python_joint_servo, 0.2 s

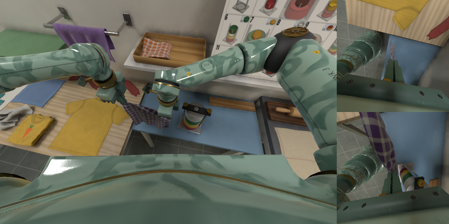R joints 89 11 -106 111 -131 91 -2, 337 0 250, 7 -1 -100, 97 -23 7, 2. L joints 82 52 -89 123 111 -100 -1, 374 194 293, 2 -7 -100, 98 -21 3, 2. Torso joints 461. Base. Camera 97 0 700, 48 0 -88, -1 -100 0
right.servo_j([1.557, 0.201, -1.858, 1.933, -2.278, 1.591, -0.030])
right.gripper.move(0.002)
left.servo_j([1.426, 0.908, -1.559, 2.138, 1.939, -1.740, -0.016])
left.gripper.move(0.002)
torso.move(0.461)
base.move(0.000, 0.000, 0.000)

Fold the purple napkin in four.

right.servo_j([1.585, 0.198, -1.859, 1.951, -2.265, 1.590, -0.014])
right.gripper.move(0.000)
left.servo_j([1.448, 0.914, -1.556, 2.158, 1.953, -1.750, -0.001])
left.gripper.move(0.000)
torso.move(0.438)
